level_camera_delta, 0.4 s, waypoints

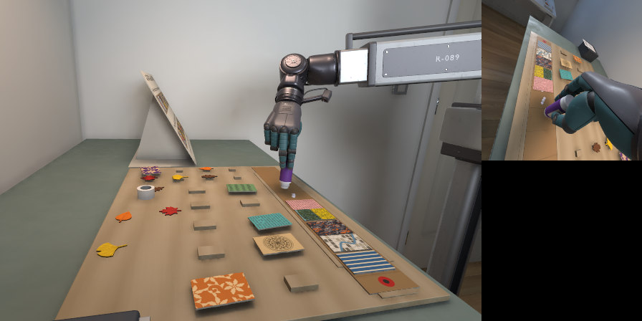R 114 160 613, 1 100 -1, -27 0 -96, 19, tips 16 28 121, 24 62 123, 7 62 123, -8 29 64, -17 31 56. Base. Camera 1100, 1 26 97, 100 -5 0

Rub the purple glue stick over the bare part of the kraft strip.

R507507522500500500485t501518494i499490497m499489495r500500499l500500501 B500500500
